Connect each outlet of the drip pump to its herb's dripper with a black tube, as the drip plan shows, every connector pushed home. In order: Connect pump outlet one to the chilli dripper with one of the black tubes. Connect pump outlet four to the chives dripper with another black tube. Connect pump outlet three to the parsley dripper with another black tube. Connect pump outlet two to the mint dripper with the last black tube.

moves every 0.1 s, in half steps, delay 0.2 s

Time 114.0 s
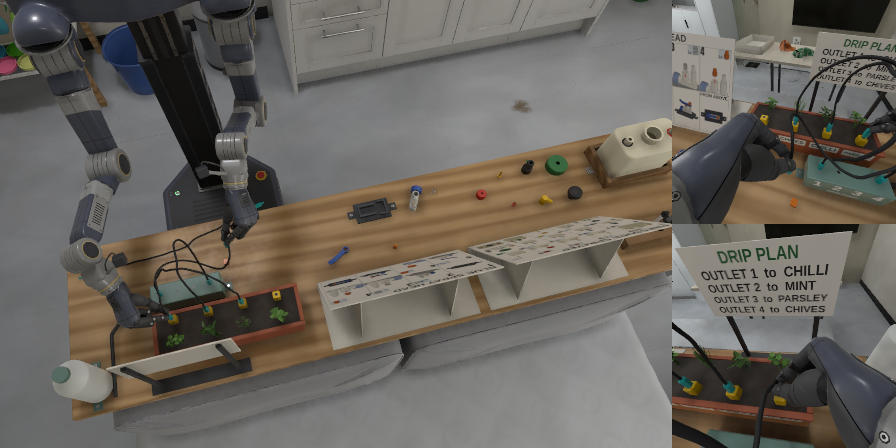C565 R395811334564576508507505400000t516540626i517555627m507545563r490543556l478542551e350795430 L432802381454578457431499572000t516460626i518445627m507455563r490458556l478458551e438810486

hold
Rt502527489i505472488
Rt502524490i505474489m500500501r500499501
Rt501519493i503479492m500499502r500499502l500499501
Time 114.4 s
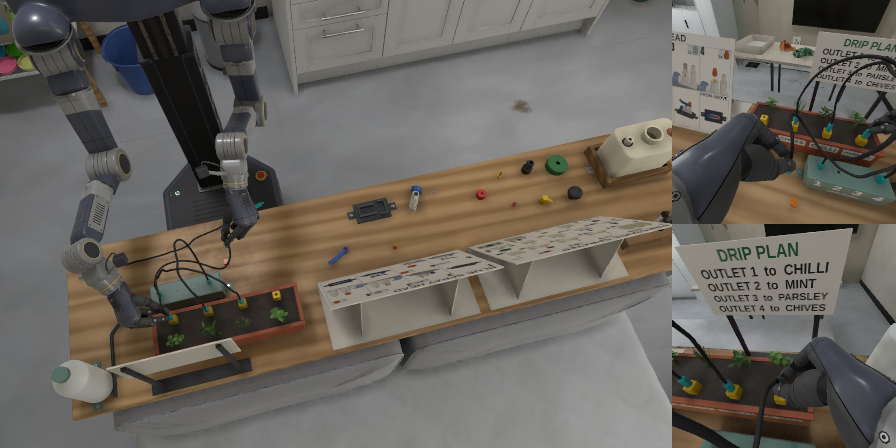C565 R395812334564576508507505400000t515541625i516556627m507545563r490543556l478542551e350795430 L432803381454578457431499572000t516460626i518445627m507455563r490458556l478458551e438810486

Rt502520493i504479492
R499506503t499522492i501477491m500499502r500500502l501499502
R501496502t497522491m500500501r500500501l501500501
Rt501517493i502482493m500500502r500499502l501500502
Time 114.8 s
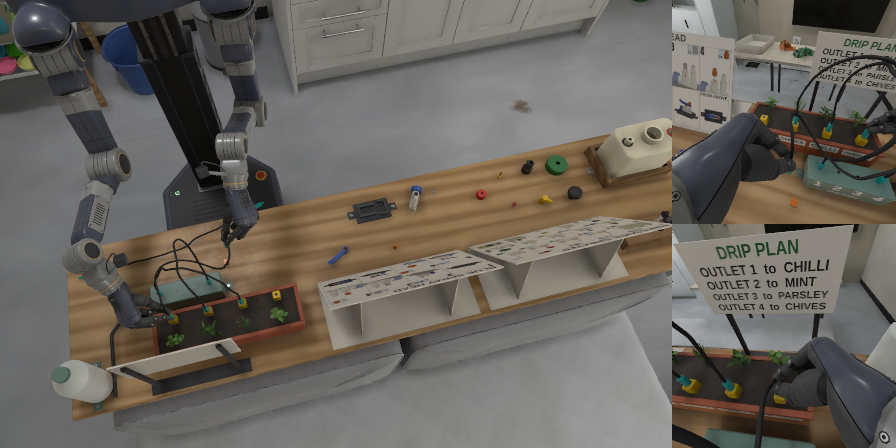C565 R395812334564576508507505400000t518541626i519555627m507544565r490542558l478541552e350796430 L432803381454578457431499572000t516460626i518445627m507455563r490458556l478458551e438810486

Rt500504497i500494497m500500505r500500503l501499504
Rt500494499i499505499m500500506r500498506l500499503
Rt500492499i499506499m500500506r500499505
R499500503t500491500i499507499m500500502r500498503l500500502
